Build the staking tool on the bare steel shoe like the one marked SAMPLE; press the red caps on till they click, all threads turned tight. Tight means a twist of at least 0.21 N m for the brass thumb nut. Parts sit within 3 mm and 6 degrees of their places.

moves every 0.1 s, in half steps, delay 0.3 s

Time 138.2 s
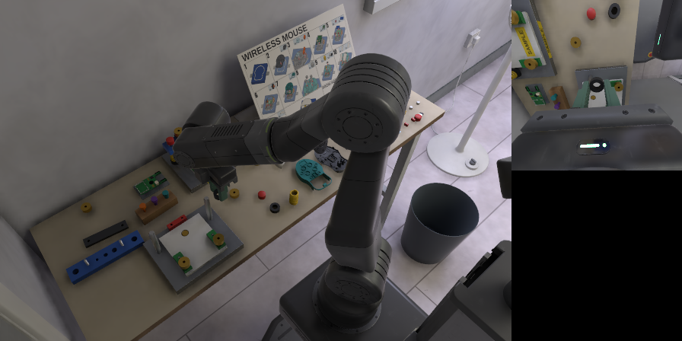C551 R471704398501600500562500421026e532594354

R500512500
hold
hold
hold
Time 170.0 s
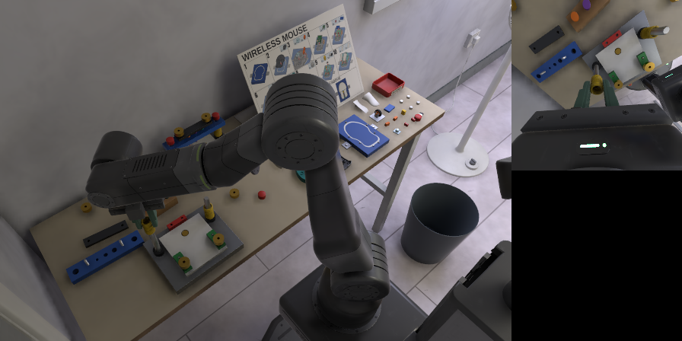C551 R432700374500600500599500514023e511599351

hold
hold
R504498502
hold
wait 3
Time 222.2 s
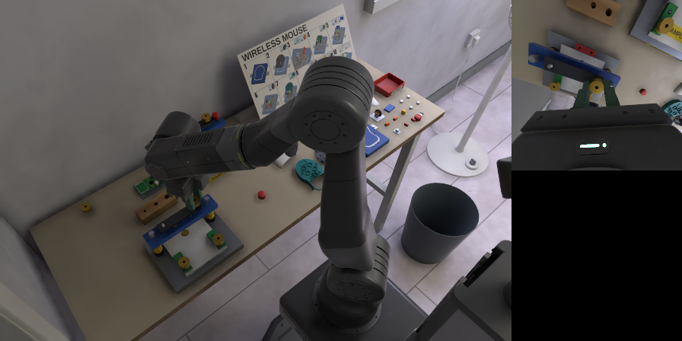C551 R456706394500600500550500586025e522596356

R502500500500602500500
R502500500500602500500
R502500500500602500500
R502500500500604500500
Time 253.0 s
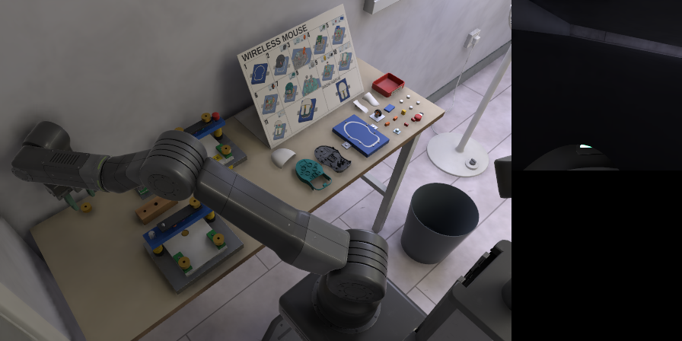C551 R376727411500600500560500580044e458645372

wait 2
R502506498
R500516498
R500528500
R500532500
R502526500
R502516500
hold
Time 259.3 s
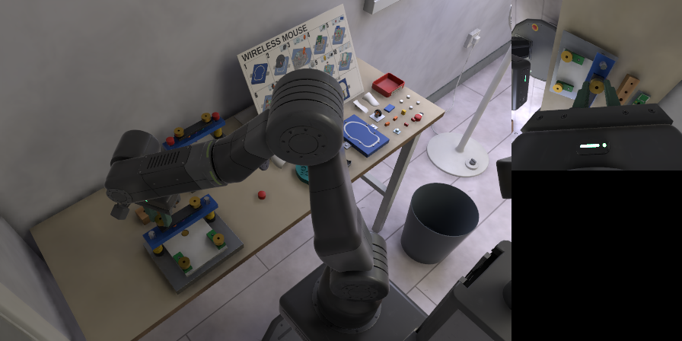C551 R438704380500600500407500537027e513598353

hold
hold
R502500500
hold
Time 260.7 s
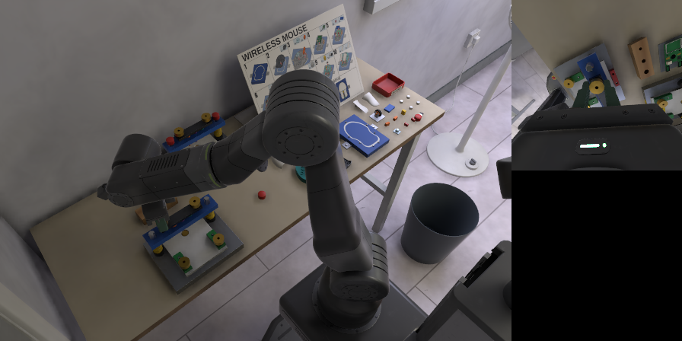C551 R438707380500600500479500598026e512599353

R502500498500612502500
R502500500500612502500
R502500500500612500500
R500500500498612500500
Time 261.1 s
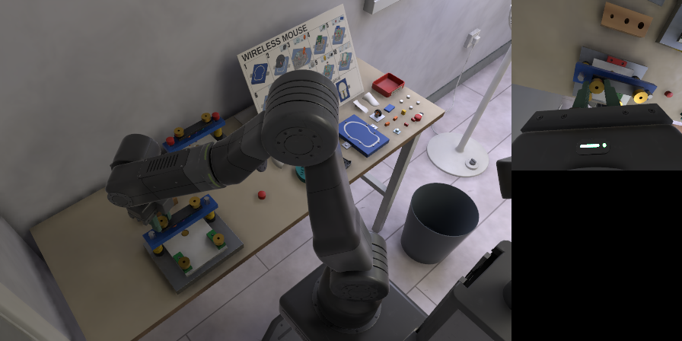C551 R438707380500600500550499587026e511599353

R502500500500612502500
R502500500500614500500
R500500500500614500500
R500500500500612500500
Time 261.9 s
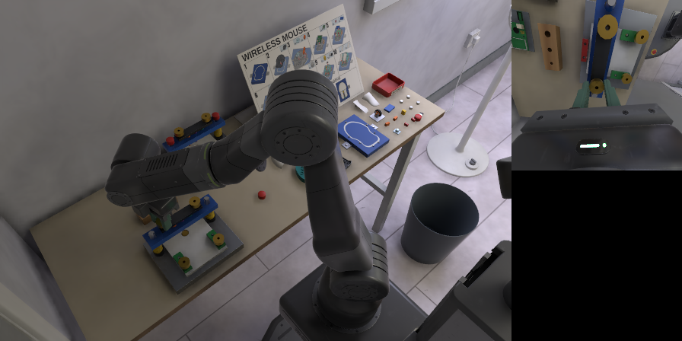C551 R438707380501600500573499431026e511599353

R502500500500524500500
hold
hold
hold
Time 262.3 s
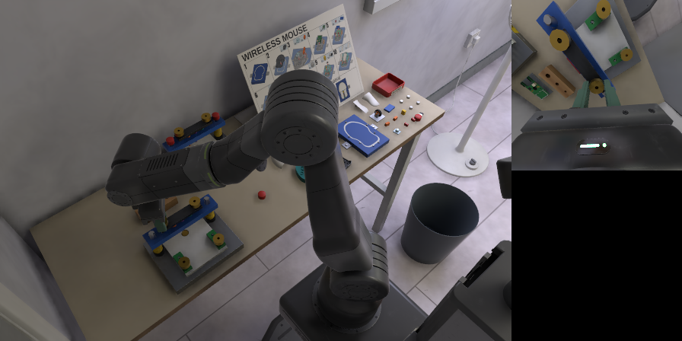C551 R438707380500600500514500401026e511599353

R502500500500490500500
R502500500500452500500
R502498500500410500500
R502498500500392502500
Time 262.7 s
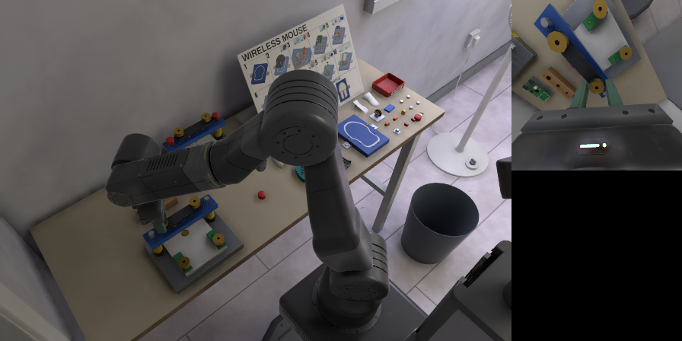C551 R438707380500600500510500400032e511599353

R502498500500388502500
R502498500500388500500
R502498500500388500500
R502498500500388500500
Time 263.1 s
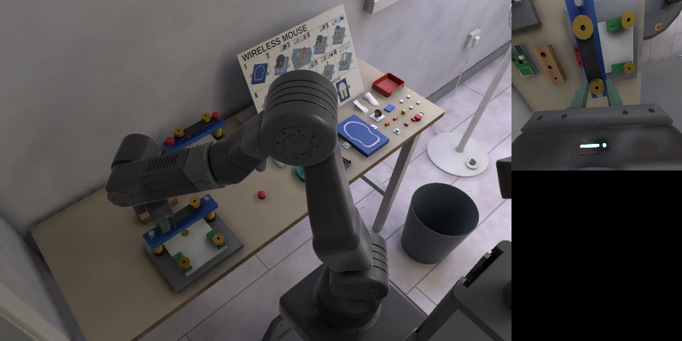C551 R438707380500600500561500421032e511599353

R502498500500386500500
R500500500500386500500
R502500500500388500500
R502498500500388500500
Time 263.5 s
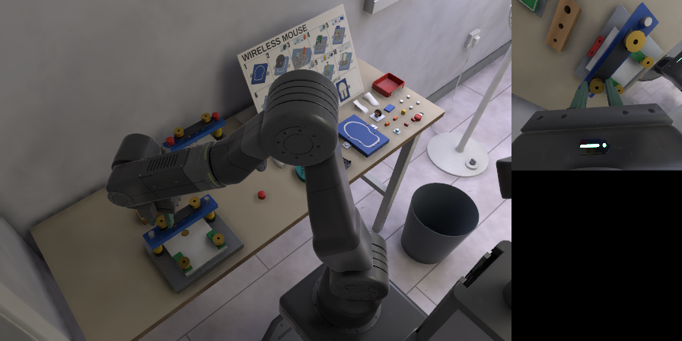C551 R438707380500600500599500483032e511599353

R502498500500388500500
R502498500500388500500
R502500500500388500500
R502498500500386500500
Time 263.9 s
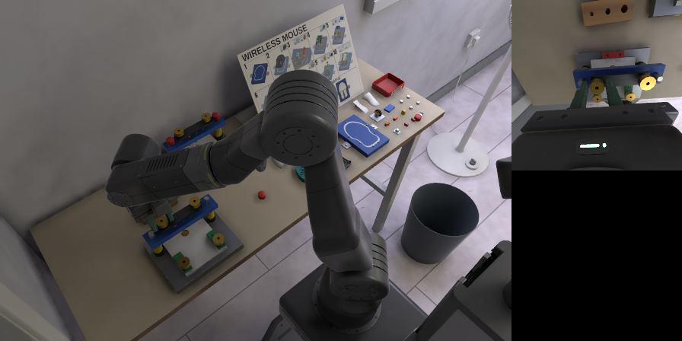C551 R438707380500600500570500571032e511599353

R502498500500386500500
R502498500500388500500
R502500500500388500500
R502500500500388500500
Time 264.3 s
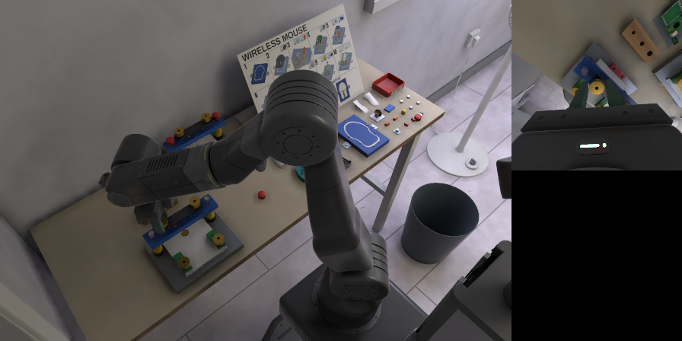C551 R438707380500600500493500600032e511599353

R502498500500388500500
R502498500500388500500
R502498500500386500500
R502498500500386500500
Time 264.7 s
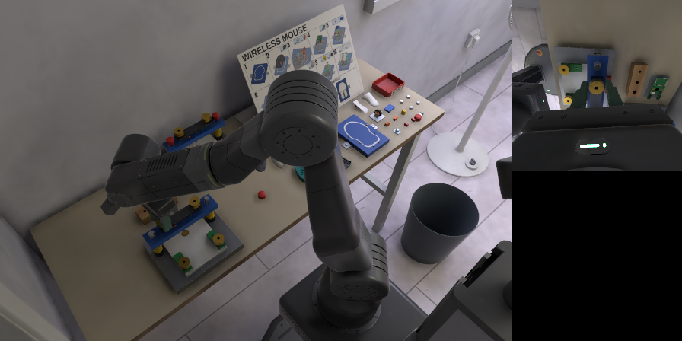C551 R438707380500600500420500561032e511599353

R502498500500396500467
R502498500500436502500
R502500500500476502500
R502500500500496500500
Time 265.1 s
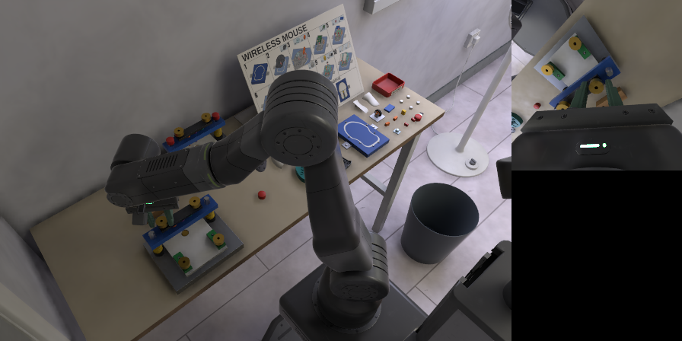C551 R438707380500600500400500490032e511599353

hold
hold
hold
hold
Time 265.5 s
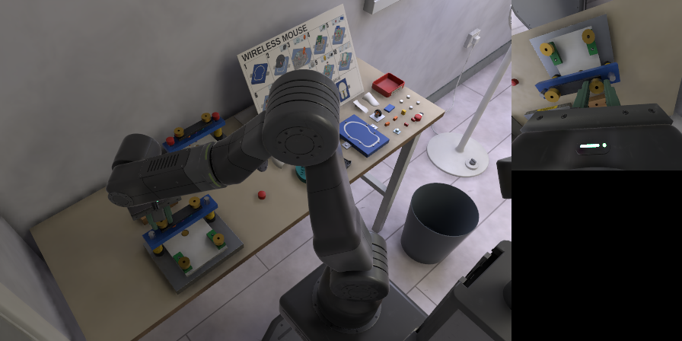C551 R438707380500600500412500452026e512599353

R502500500500548500500
R502500500500596500500
R502500500500612500500
R502500500500612500500
R502500500498612500500
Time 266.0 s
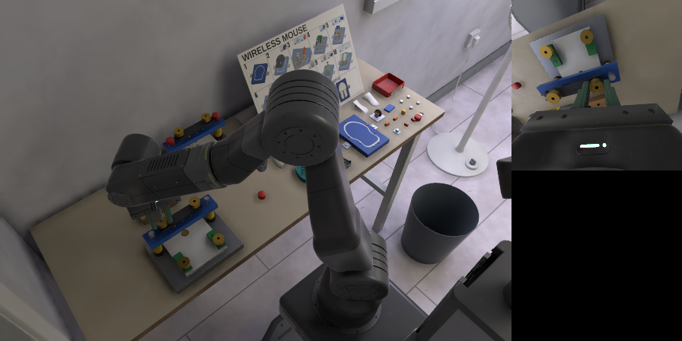C551 R438707380500600500406500465026e512599353

R502500500498612500500
R502500500500612500500
R502500500500612500500
R502500500500614500500
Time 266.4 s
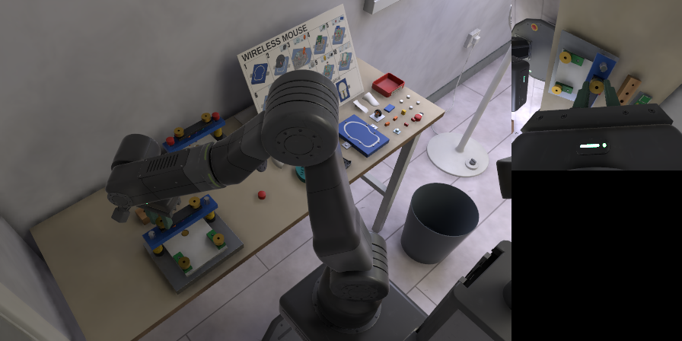C551 R438707380500600500412500547026e511599353

R502500500500614500500
R502500500500612500500
R502500500500612500500
R502500500500614500500
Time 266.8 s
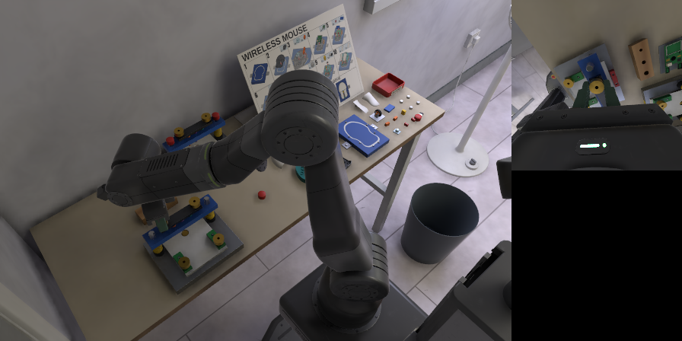C551 R438707380500600500477500597026e511599353

R502500500500614500500
R502500500500612500500
R502500500500612500500
R502500500500612500500
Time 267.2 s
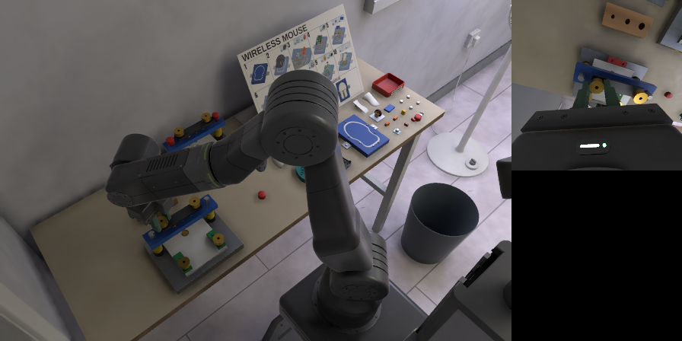C551 R438707380500600500558500581026e511599353

R502500500500612500500
R502500500500614500500
R502500500500614500500
R502500500500612500500
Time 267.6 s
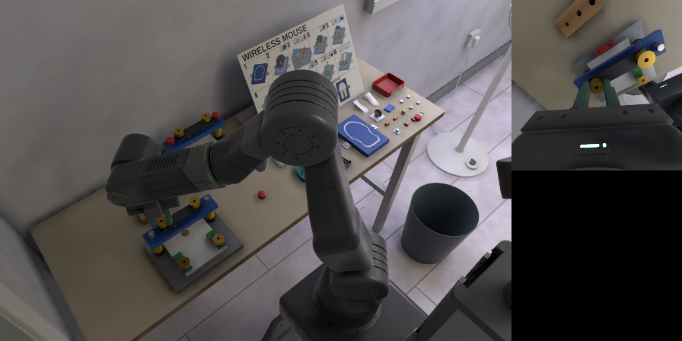C551 R438707380500600500599500510026e511599353

R502500500500612500500
R502500500502614500500
R502500500502606500510
R502500500500566500507
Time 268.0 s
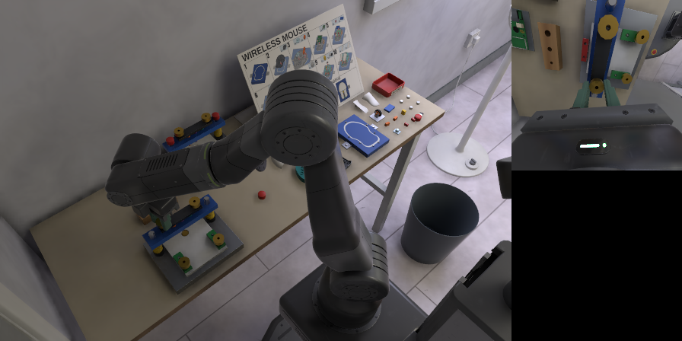C551 R438707380500600500580500440026e511599353

hold
hold
R502498500500492500500
R502498500500452502500
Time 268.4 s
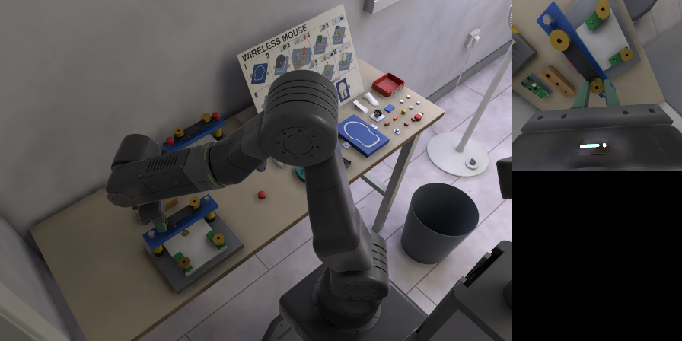C551 R438707380500600500511500401034e511599353

R502500500500412502500
R502500500500392500500
R502498500500388500500
R502498500500388500500
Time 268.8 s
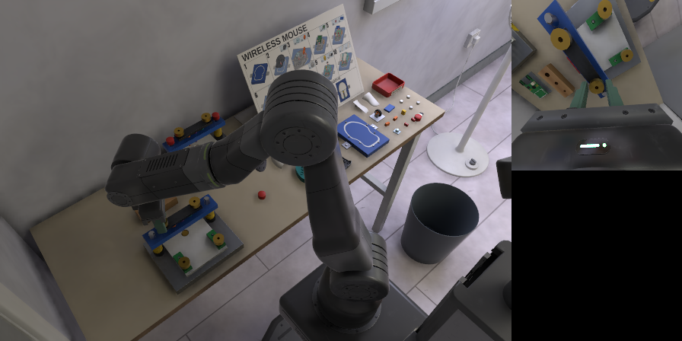C551 R438707380500600500525500403033e511599353

R502498500500388500500
R502500500500388500500
R502500500500388500500
R502498500500388500500
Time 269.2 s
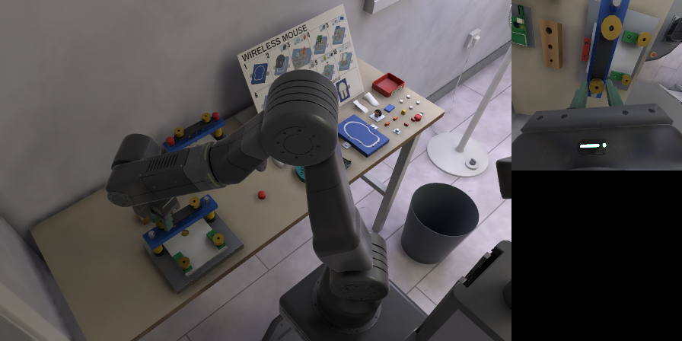C551 R438707380500600500588500453033e511599353

R502498500500388500500
R502498500500388500500
R502500500500388500500
R502498500500388500500
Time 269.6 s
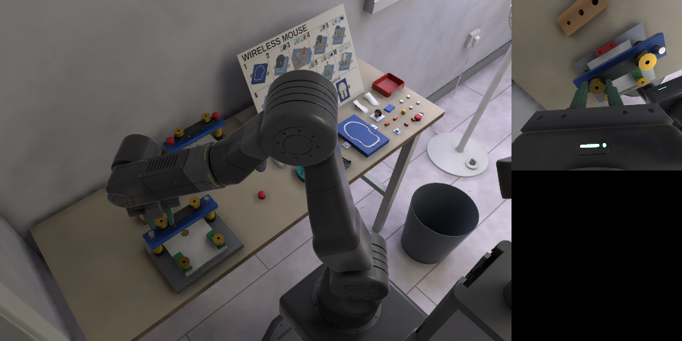C551 R438707380500600500594500535033e511599353

R502498500500388500500
R502498500500388500500
R502500500500388500500
R502500500500388500500
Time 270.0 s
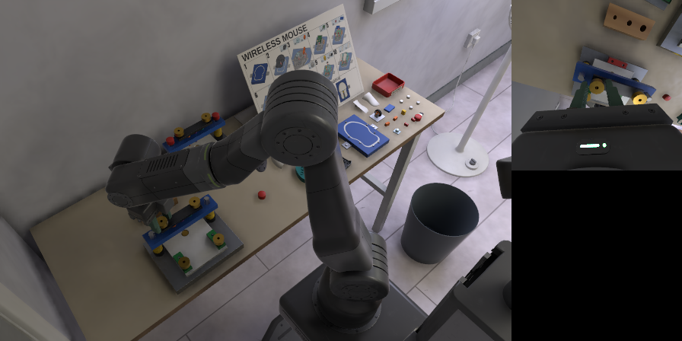C551 R438707380500600500546500589033e511599353

R502500500500388500500
R502498500500388500500
R502498500500388500500
R502498500500388500500
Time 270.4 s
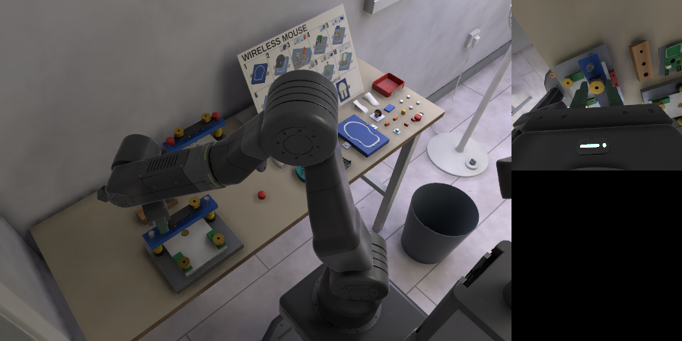C551 R438707380500600500454500589033e511599353

R502500500500388500500
R502500500500388500500
R502498500500388500500
R502498500500388500500
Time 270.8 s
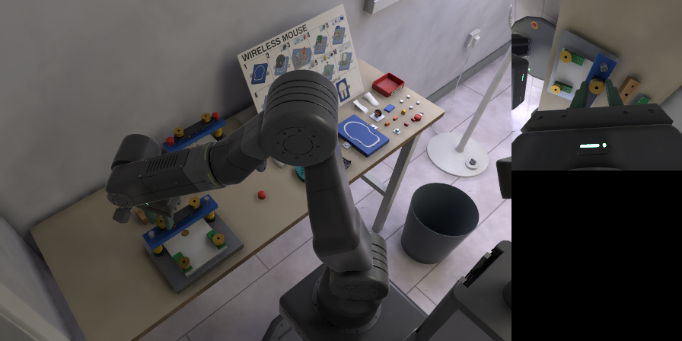C551 R438707380500600500403500525033e511599353

R502498500500396500467
R502500500500436500500
R502500500500478502500
hold
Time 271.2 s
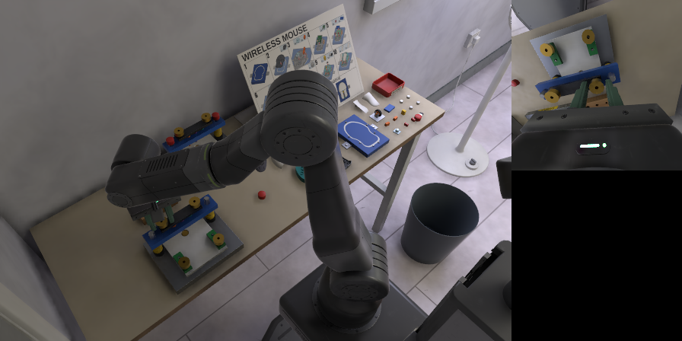C551 R438707380500600500417500444033e511599353

R502498500500500500500
hold
hold
hold
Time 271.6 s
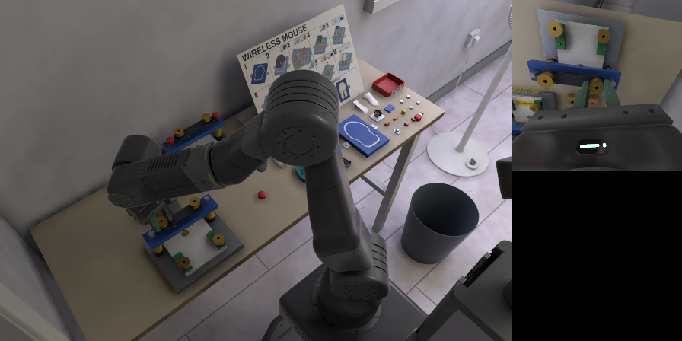C551 R438707380500600500437500423026e511599353

R502498500500548500500
R502498500500594500500
R502498500500610500500
R502498500500612500500
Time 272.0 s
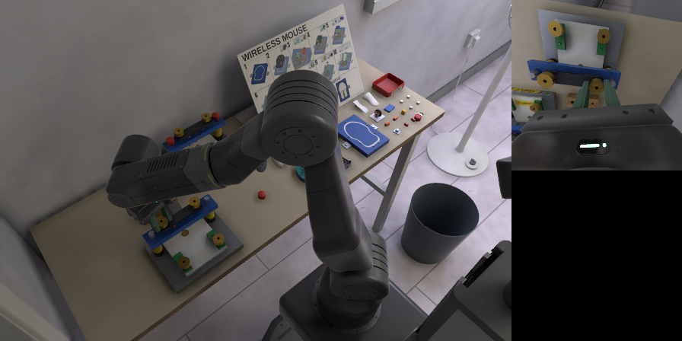C551 R438707380500600500433500425026e511599353

R502498500500612500500
R502498500500612500500
R502498500500612500500
R502498500500612500500
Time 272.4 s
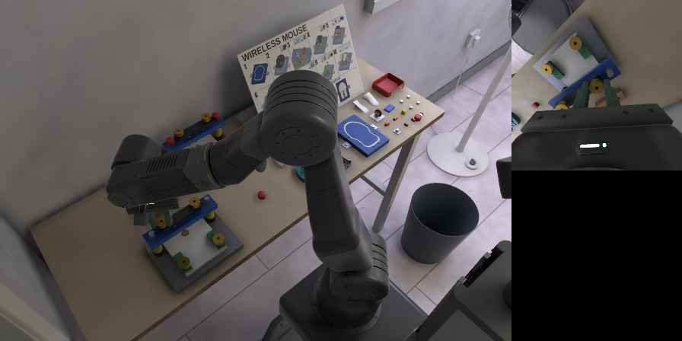C551 R438707380500600500400500499026e511599353

R502498500500612502500
R502498500500612500500
R502498500500612500500
R502498500500612500500
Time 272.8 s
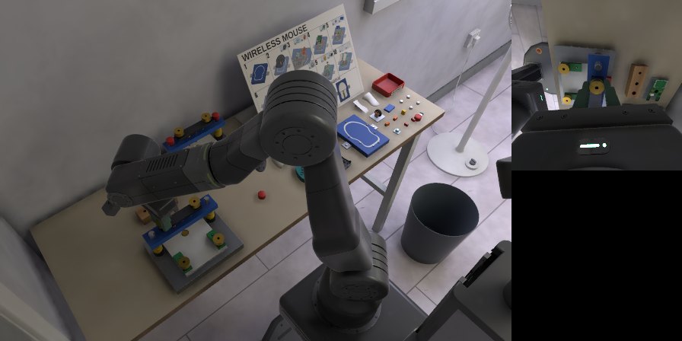C551 R438707380500600500433500574026e511599353

R502498500500612500500
R502498500500612500500
R502498500500612500500
R502498500500612500500
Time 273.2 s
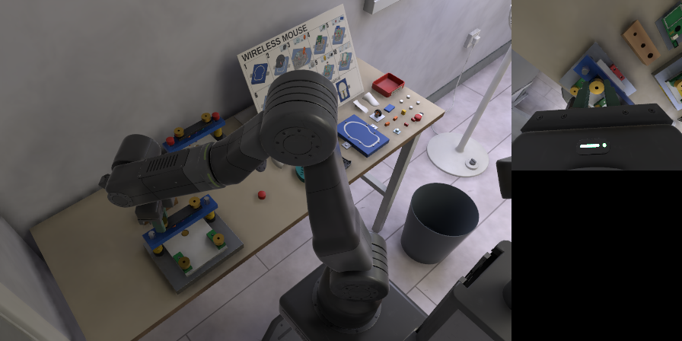C551 R438707380500600500500500600026e511599353

R502498500500612500500
R502498500500612500500
R502498500500612500500
R502498500500612500500
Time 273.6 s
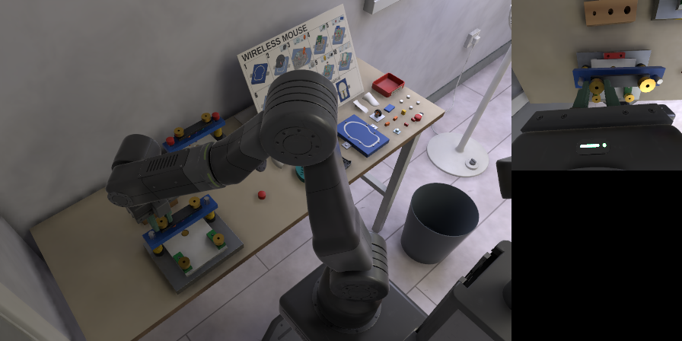C551 R438707380500600500581500558026e511599353

R502498500500612500500
R502498500500612500500
R502498500500612500500
R502498500500612500500
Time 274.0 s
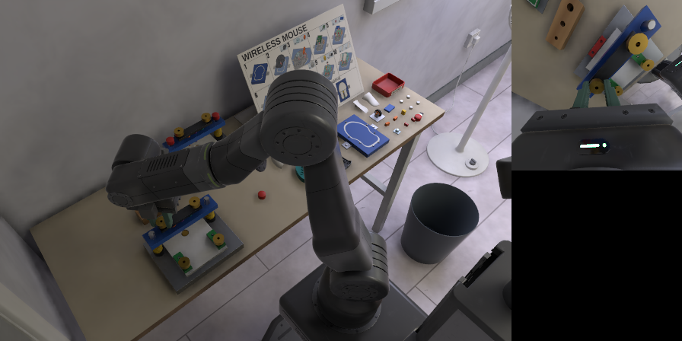C551 R438707380500600500597500478026e511599353

R502498500500612500500
R502498500500606500510
R502498500500566500507
hold
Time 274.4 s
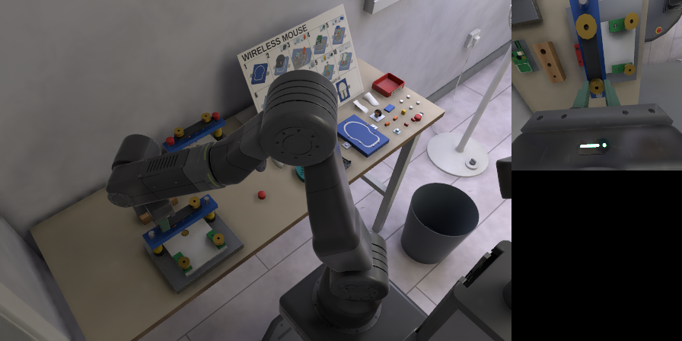C551 R438708380500600500548500412026e511599353

R502498500500504500500
R502500500500492500500
R502500500500452500500
R502498500500412500500
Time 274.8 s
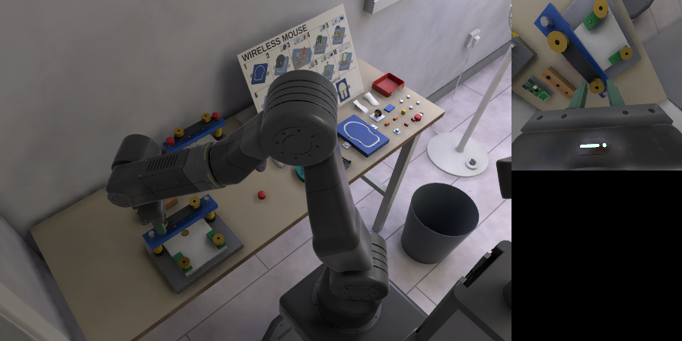C551 R438707380500600500510500401036e511599353

R502498500500392500500
R502498500500388500500
R502500500500388500500
R502498500500388500500
